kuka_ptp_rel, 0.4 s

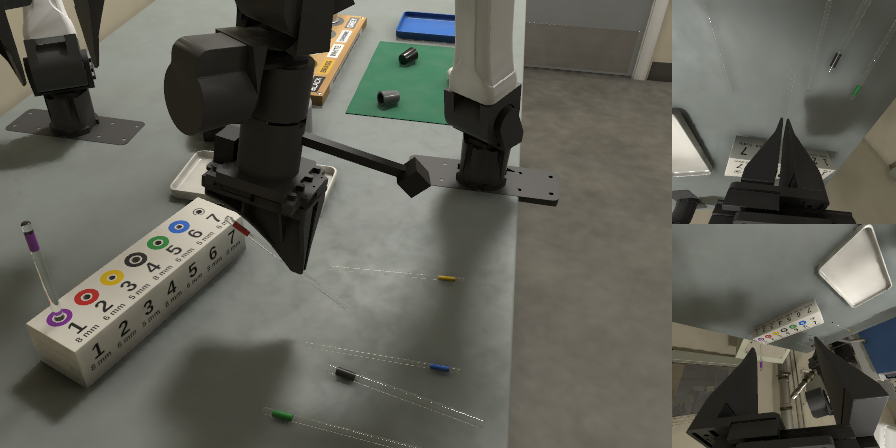R joints 34 -28 113 63 82 -14, 240 -163 190, 36 41 -84, -77 64 -1, 75. L joints 34 10 106 54 87 -62, 356 136 69, 12 -14 -98, 98 -11 14, 5. Camera 823 287 491, -77 -19 -61, -23 97 0

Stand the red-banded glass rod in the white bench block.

L: PTP_REL {A1 -2.62, A2 -0.26, A3 -3.59, A4 -12.28, A5 -20.06, A6 7.98}
L: GRIP(0.0)
